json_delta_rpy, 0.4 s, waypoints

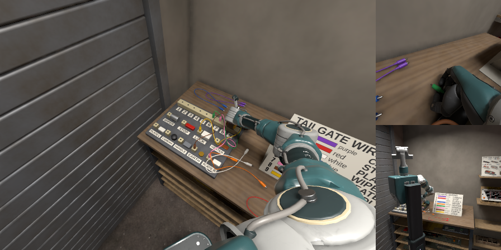R 529 -571 853, 42 -15 -89, -42 -91 -4, 14, tips 18 27 106, 17 67 108, 7 43 74, -10 40 66, -21 39 60. Base. Head -25 52. Camera 117 -33 1593, 56 -26 -79, -42 -91 0

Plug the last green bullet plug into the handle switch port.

{"arm": {"position": {"x": 0.0, "y": -2.7, "z": -7.1}, "rotation": {"roll": -2.7, "pitch": -0.8, "yaw": -0.1}, "grip": 0.06, "thumb": {"thumb_x": 0.0, "thumb_y": 5.0, "thumb_z": 0.0}, "index": {"index_x": 1.0, "index_y": -5.0, "index_z": 0.0}, "middle": {"middle_x": 0.0, "middle_y": 0.0, "middle_z": 0.1}, "ring": {"ring_x": -0.4, "ring_y": 0.4, "ring_z": -0.9}, "little": {"little_x": 0.1, "little_y": -0.1, "little_z": 0.2}}, "base": {"forward": 0.2, "left": -0.1, "turn_left": 0.0}, "head": {"pan": 0.1, "tilt": 0.0}}
